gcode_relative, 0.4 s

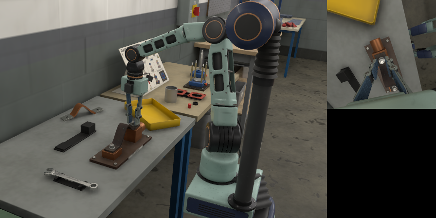R 432 -140 105, 0 1 -100, -99 16 1, 25. Base. Camera -143 1113 704, 31 -88 -37, -93 -36 7

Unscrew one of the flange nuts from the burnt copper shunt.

G91 G1 X0.2 Y0.4 Z0.3 A0.0 B0.0 C-0.4 S9.5
